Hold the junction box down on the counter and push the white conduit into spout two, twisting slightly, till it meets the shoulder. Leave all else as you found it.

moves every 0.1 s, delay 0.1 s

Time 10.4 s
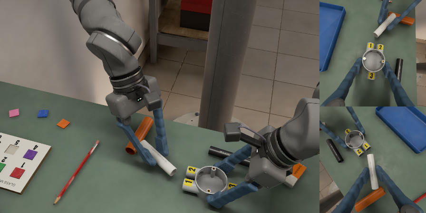C546 R498652357531590470430500428018e453588456 L528655343453587515531500595062e605597403

R507506504500476500500 L504501502500506500500
R506506504500477500500 L503501502500506500500
R505506504500480500500 L503502501500505500500
R505507503500485500500e512501493 L502502500500504500500
R505510503500490500500 L501502500500503500500
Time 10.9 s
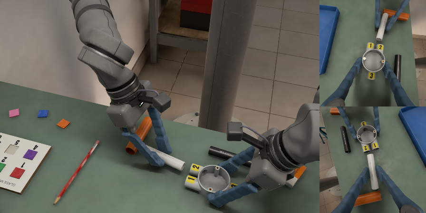C546 R501654359539590481456500410018e459590453 L529655343454587519539500592062e603595402

R504508502
R502505501
hold
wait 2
R502500499500499500500
R503501499
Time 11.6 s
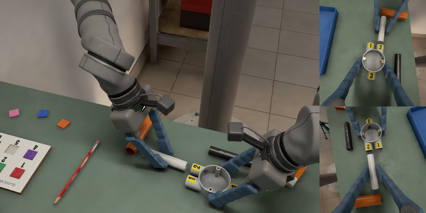C546 R502656359540590483459500409018e460590453 L530655343454587520540500592062e602594402

R504501498
R504501498500499501500
R504500498
R505500498
R505500498
